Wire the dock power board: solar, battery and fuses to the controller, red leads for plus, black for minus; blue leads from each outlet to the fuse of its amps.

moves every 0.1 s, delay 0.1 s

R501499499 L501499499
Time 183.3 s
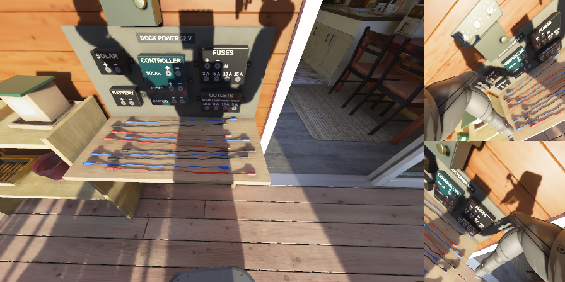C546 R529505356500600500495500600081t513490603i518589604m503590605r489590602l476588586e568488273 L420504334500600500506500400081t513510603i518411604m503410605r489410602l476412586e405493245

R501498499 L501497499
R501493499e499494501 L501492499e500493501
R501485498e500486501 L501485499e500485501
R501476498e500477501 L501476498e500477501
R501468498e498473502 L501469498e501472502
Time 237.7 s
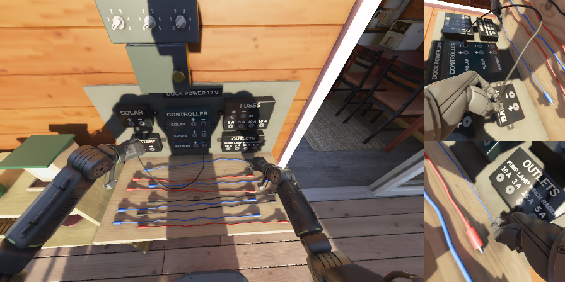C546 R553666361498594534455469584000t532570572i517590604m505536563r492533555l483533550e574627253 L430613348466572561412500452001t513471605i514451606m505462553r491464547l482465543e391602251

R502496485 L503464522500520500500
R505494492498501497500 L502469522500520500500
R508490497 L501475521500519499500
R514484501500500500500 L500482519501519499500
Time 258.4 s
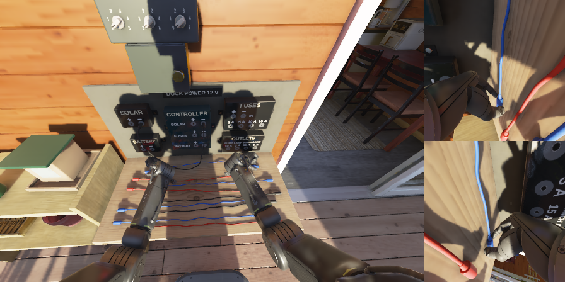C546 R555662364569572494508500600012t512522605i513556606m505536562r492534555l482533550e550623273 L426662356430572499502500400012t513478604i513443605m505463562r491466555l482467550e445626260

hold
hold
R501501499t501506500i501494500 Lt500496500i500505500
L499500499e494499501
Rt501506500i501493500 Lt500496500i500505500e493499501
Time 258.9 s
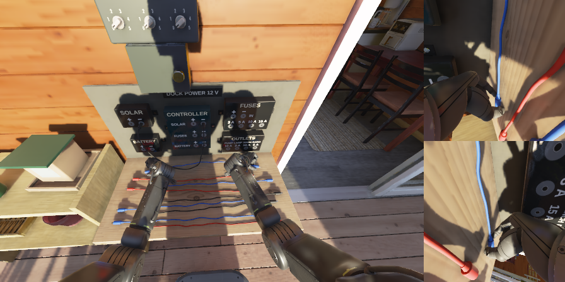C546 R555662364569572494508500600011t512523605i512556606m505536562r492534555l482533550e550623273 L426663356430572499502500400011t512477604i513444605m505463562r491466555l482467550e445626260

R502502498t500505500i501492500 Lt500496500i501505500
Rt500505500i501491499 Li501506500
Rt500505500i501490499 Lt500497501i501506500
Rt501505498i502490497 Lt501500500i500503499
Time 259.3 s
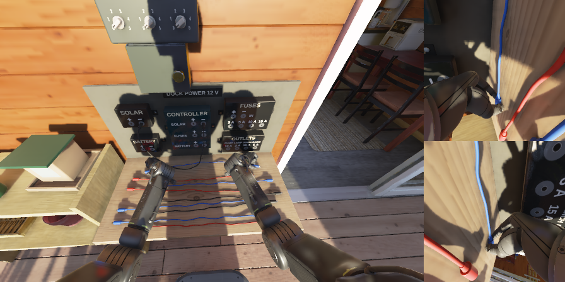C546 R555662364569572495508499600003t512529605i513552607m505536562r492534555l482533550e550623273 L426663356430572499502500400004t512473604i513449606m505463562r491466555l482467550e443626260

Rt502513495i503482493m500500498r500500498l500500498 Lt501492497i502510496m500500499r500500499
Rt503520491i505476489m500500497 Lt502484494i503517493m500500497r500500498l501500498
R501502498t503521491i505475489r500500497l501500498 Lt502479492i504521491r500500497
Ri505475489m500500497l501501498 Lm500500497
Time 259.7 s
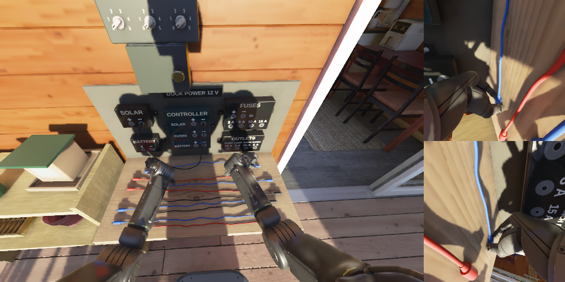C546 R555662364569572495508499600000t513531604i513551606m505536561r492534554l482533549e550623273 L426663356430572499502500400002t513472604i513451605m505463561r491466554l482467549e443626260

Rr500500498 Lm500500497r500500498l501500498
Rm500500497r500500498l500500498 L500500499500501500500r500500498
R500501497499496500500r500500498l500500498 L502497497500504500500t503481492m500500497r500500498l500500498
R500500496499491500500 L504494493500508500500e486502490
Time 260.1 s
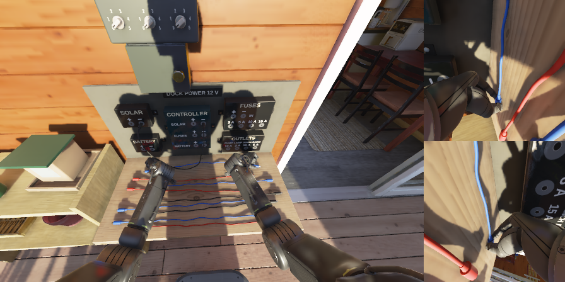C546 R555662364569572495508499600000t513531604i513550606m506537558r492534551l482534547e550623273 L426663356430572499502500400001t512471604i513451605m505463558r492467552l483467547e443626260

R498497494499484500500m500500497r500500498l500500498 L508487483500513500500t503484494i503517493m500500498r500500498l500500498e472504479
R497494492499479501500 L512482471500518500500t502490497i502511496m500500498r500499498e462505466
R495490490500475501500 L515483455500521500500t502491497m500500498r500499498l500499498e459505451
R494487489500473500500t502518493i504479491m500501498r500501499l500501499e536507478 L517487442500523499500t502488496i502512495m500500498
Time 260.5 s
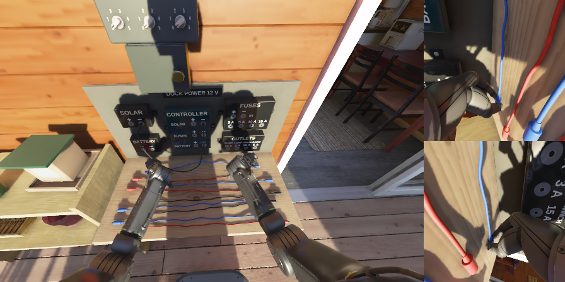C546 R554662363569572503496500600000t513531604i513550606m506537554r492534549l482534544e554625269 L428660353430571506491500400002t512471604i513451605m506463555r492467549l482467545e436627254

R494486489500472500500t502520492i505477490r500501499e539504480 L519491434500524499500t502486495i502514495m500499498r500499499
R493486489500472500500t502521491i505476489e540501483 L524494435500524500500t502484494i503516494r500499499l500499499
R493486490500472500500r500501499l500501499 L536494446499524500500t502482493i503518493
R492486490500472500500 L548493461499524500500t503480492i504520491r500499499
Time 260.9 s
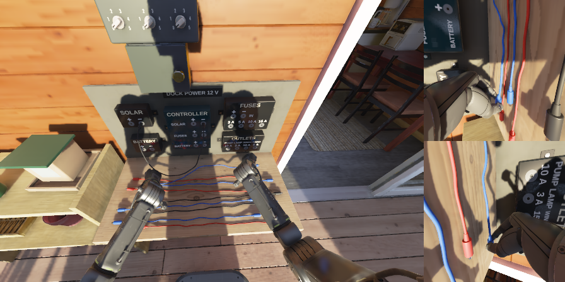C546 R552658361565572524464501593001t513530604i513550606m506538553r492535548l482534543e567627261 L434656334435572525464501407002t513471604i514451606m506462553r492465548l482466543e422627232

R492486492500472500500 L559491480499523500500
R492487493500472501500 L564489495500523500500
R491487494500472501500 L566488508500523500500t506480492
R491488496500472501500 L566488516500524500500
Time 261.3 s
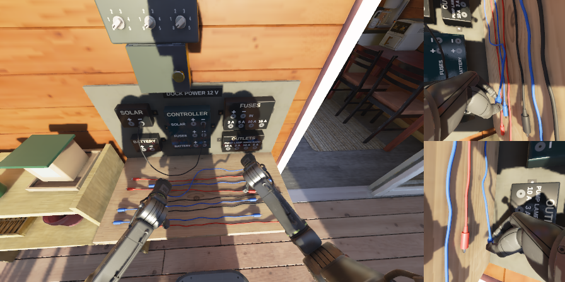C546 R550654359557572540442501581001t513530604i513550606m506538553r492535547l482535543e576625259 L449654328442572538445500416002t511471604i513452605m506462553r492464547l482465543e422627229

R490488497500471500500 L565488522500524500500
R489489500500471500500 L565487525500524499500t502480492i504521490
R489489501500472500500 L563486527500524499500
R489490501500472501500 L563484528500524499500
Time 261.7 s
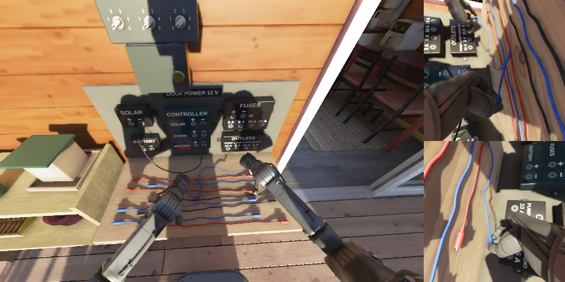C546 R546651359543572555420501561001t513530604i513550606m506538553r492535547l482535543e588620260 L469651334452572551427499432002t513472604i513452605m506462553r492464547l482465543e426628239

R489489502500472501500 L562481528500524499500
R489489502500472501500 L561478528500524499500
R489489502499472500500 L559474528500524499500
R490490502499472500500 L556469527501525499500
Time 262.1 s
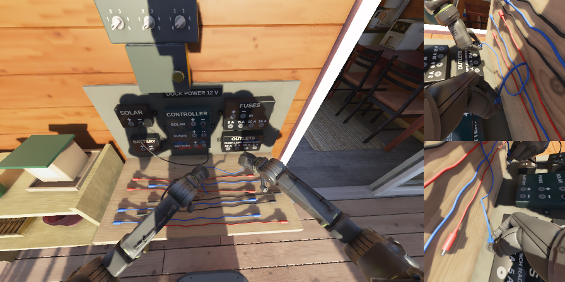C546 R541647359522572566405501531001t513530604i513550606m506538553r492535547l482535543e599608267 L490645343468572562411500455002t510471604i514452605m506462553r492464547l482465543e432625257

R490490503499473500500 L550460526500525499500e507472559
R490489503500475501500 L544452524500524499500e504467559
R489488504500480501500 L537444522500522500500e504463556
R488489504500486501500 L532441521500520500500e508463551
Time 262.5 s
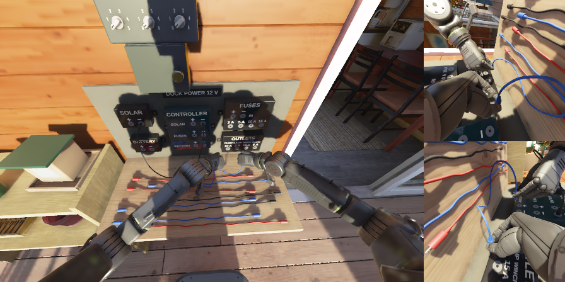C546 R537645360506572569400501507001t513530604i513550606m506538553r492535547l482535543e603600273 L505636350483572567403500475002t509471604i514452605m506462553r492464547l482465543e434620270

R489490506t502518493i504479491r499501499 L529440519500515499500
R490493507t501512496i503485495 L527443519500510499500
R492496509t501510497i502487496 L525450518
R495499509 L522457518
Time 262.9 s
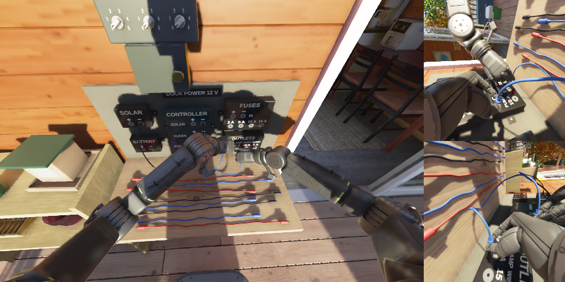C546 R534642362497572569400500495001t513530605i513550606m506538553r491536547l482535543e603597277 L515619357495572569400500493002t509471604i514452605m506462553r492464547l482465543e438609284

R497501508 L517469517t505482494i503519492
R498501507t501512496 L512479516t505484495i502517493
R499500505 L506489513t505486495i503515494
L503494510t504490497i500509496r500499499
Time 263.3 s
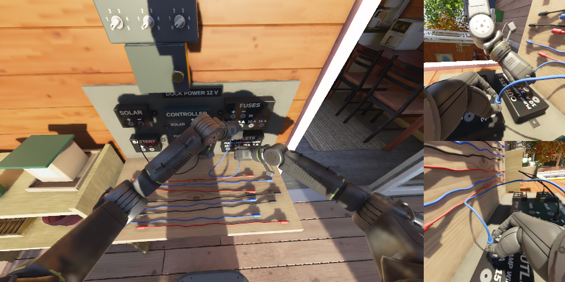C546 R533643365496572569400500495002t512529605i513549606m506538553r491536547l481535543e601597279 L521608362496572569400500495002t509472604i515453605m506462552r492464547l482465543e444602291

hold
hold
L499499500i501510497
hold
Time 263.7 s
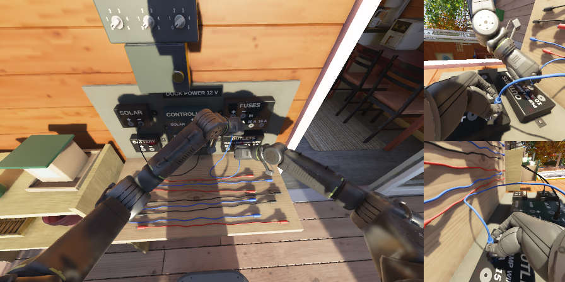C546 R533643365496572569400500495002t512529605i513550606m506538553r491536547l481535543e601597279 L522607365497572569400500495003t510472604i513452605m506462552r492464546l482465543e446600293

hold
hold
hold
R498499499 L498500498
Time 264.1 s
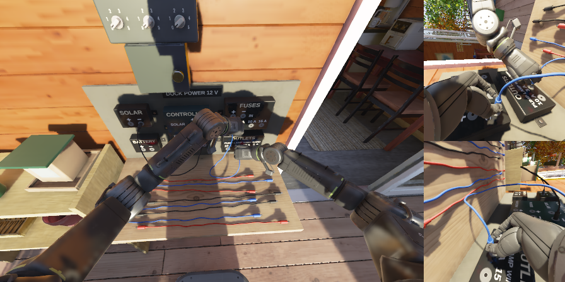C546 R533643365496572569400500495002t512529605i513550606m506538553r491536547l481535543e601597279 L522607365497572569400500495003t511472604i513452606m506462552r492464546l482465543e446600293

hold
hold
L499499499t502490497i502511496
hold
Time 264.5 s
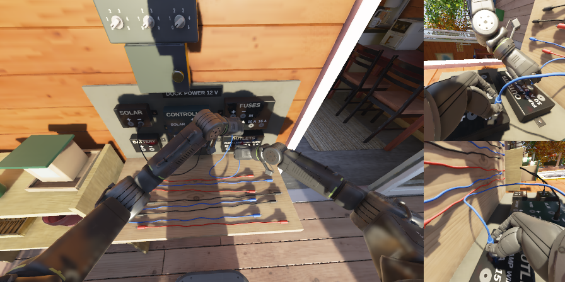C546 R532643366496572569400500495002t512529605i513550606m506538553r491536547l481535543e600597279 L521607365497572569400500495003t511472604i513452606m506462552r492464546l482465543e445600293

hold
hold
hold
R498498501 L500499501t501490497
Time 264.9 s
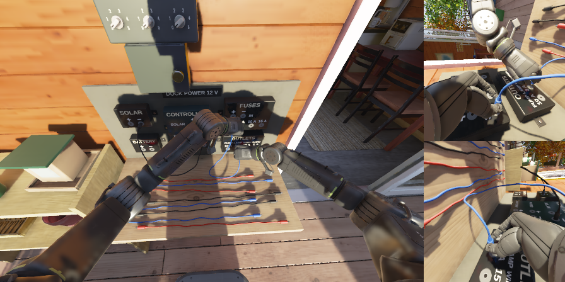C546 R532643366496572569400500495002t512529605i513550606m506538553r491536547l481535543e600597280 L522607365497572569400500495003t510472604i514452606m506462552r492464546l482465543e445600293

R497497502 L500499502
R497497503
L500500501
R498498502 L499500502
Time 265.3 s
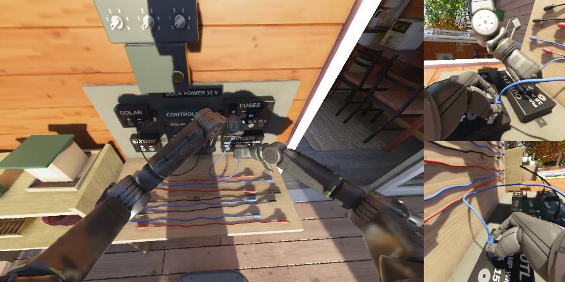C546 R532642366496572569400500495002t512529605i513550606m506538553r491536547l481535543e600597280 L522607366497572569400500495003t509472604i514452606m506462552r492464546l482465543e446600293

R499499502 L499499503
R499499503 L499499504
R499499504 L499499504
hold
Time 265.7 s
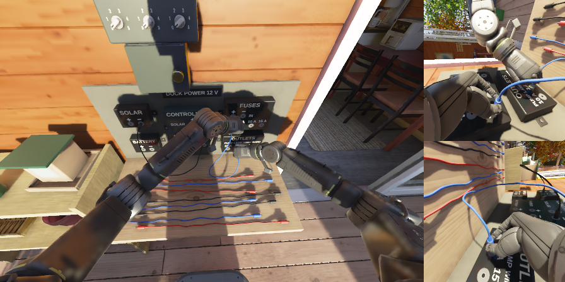C546 R532642367496572569400500495002t512529605i513550606m506538553r491536547l481535543e599597281 L522607367497572569400500495003t509472604i514452606m506462552r492464546l482465543e446599293

Lt502489497i502511496
Lt502487496i502513495
Lt502485495i502515494
Rt502514495i502486495 Lt502483494i502517493
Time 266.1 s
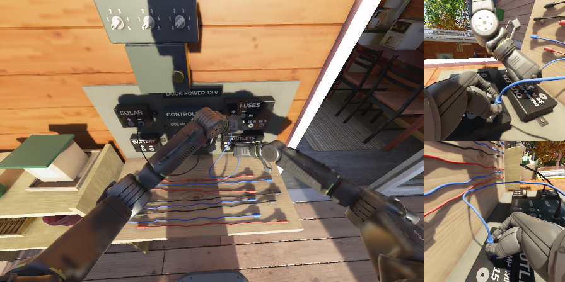C546 R532642368496572569400500495002t513529605i513550606m506538553r491536547l481535543e599597282 L522607368497572569400500495003t509472604i514453605m506462552r492464546l482465543e446599294

Rt503516494i503484494 Lt503480493i503519492
Rt503520492i504479492 Lt504475490i503523488
R501500502500497500500t502522491i504478490 L499499501t505471487i504526485
R502500504500494500500t501515494i503484494 L500499503500499500500
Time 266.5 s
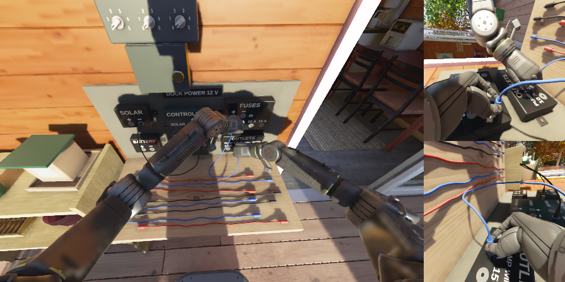C546 R532642368496572569400500495001t514530605i513549606m506538552r491536547l481535543e599597282 L522607368497572569400500495002t509472604i515454605m506462552r492464546l482465543e446599294

R503500506500490500500t501517494i503483493 L500499504500498500500t506470486
R503500508500488500500t502520492i503480492 L500500506500497500500t507471486
R503500510500487500500t502522491i504477490 L500500507501497500500
R502499510501488500500t502525489i505474488 L500501507501497500500
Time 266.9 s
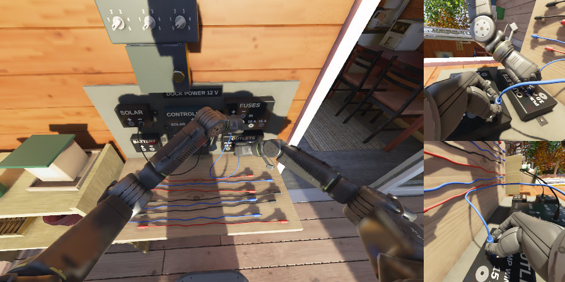C545 R533642370489573568401500483001t515530604i513549606m506538553r491536547l481535543e597597284 L522607369495572569400500492002t509472604i514455605m506462552r492464546l482465543e447599295

R501499509501491500500t501527487i506472486 L500501507
Rt501529485i507469483
hold
Rt500528486
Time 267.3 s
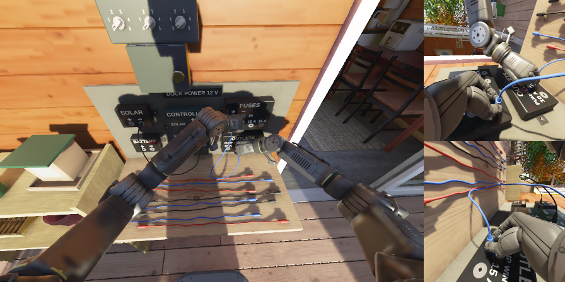C545 R533642372483572567403500476000t516531604i513550606m506538553r491536547l481535543e596597286 L522607370494572569400500491002t509473604i514454605m506462552r492464546l482465543e448599295

hold
hold
R500501504 L499501505500501500500
L499502507
Rt499528486
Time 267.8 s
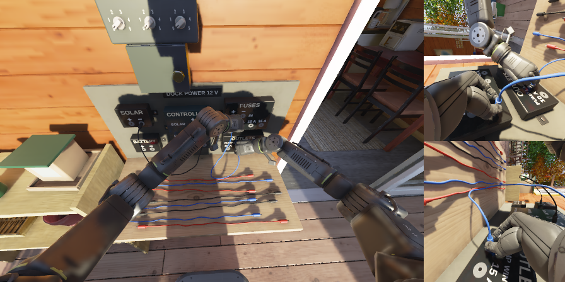C545 R533642372483572567403500475000t516531604i513550606m506538553r491536547l481535543e595597286 L522607370494572569400500491002t510473604i514454605m506462552r492464546l482465543e448599295

L499501507500501500500
L498501506
hold
Rt498528486 Lt503470487i505525486
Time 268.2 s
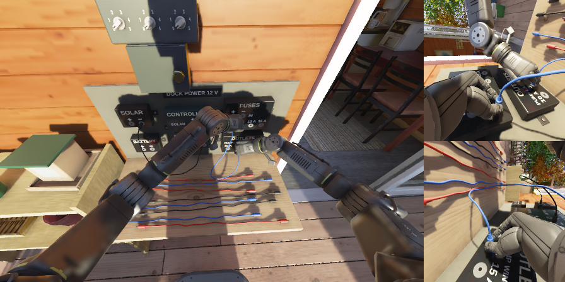C545 R533642372483572567403500475000t516531604i513550606m506538553r491536547l481535543e595597286 L522607370494572569400500492002t511473604i514454605m506462552r492464546l482465543e448598296

hold
R500501504500501500500t497527487i506469484 Lt501477491i503520490
R499501502500505500500t497525488i506471485 L499501503t500492498i501507498
R499501499500510500500t496523489i505472486 L499501500t500501500i499499500
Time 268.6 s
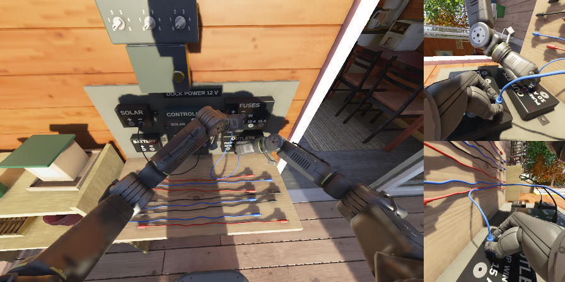C545 R533642372483572567403500476000t516531604i513550606m506538553r491536547l481535543e595597286 L522607370494572569400500492003t511473604i515454605m506462552r492464546l482465543e448598296

R498501496500514500500i505473487 L499501498i499499500
R498500494500515500500t497522490e511494495 L500500495t500501499i499498499
R498499494501512500500i504474488 L500499494t500502499
R498498496501507500500t499521491 Lt500505500i499493500m500500501r500501501l500500501
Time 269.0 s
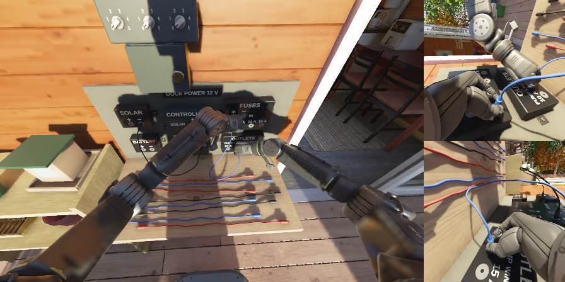C546 R533642370492573568401500488000t512531604i513550606m506538553r491536547l481535543e598597283 L522607369494572569400500492007t511476604i514452605m506462553r492464546l482465543e448599294

Ri504475488 Lt501505500i499492500m500501505r500503503l501502502
Rt502521491 Lt501502501m500501504r500501504l500501503
Ri503476489 Lt501499500i500497500m500501506r500501503
Lm500499503r500500505l500500505
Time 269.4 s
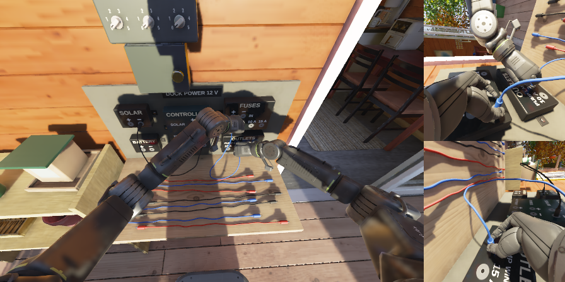C546 R532642369495572569400500493001t510530604i514549606m506538553r491536547l481535543e599596282 L522607368494572569400500492014t512480604i513444605m506463557r492465550l482467545e447599293

Lm500499503
R499499497 Lm500500502r500500504
L499499498
Rt504521491 L499498498
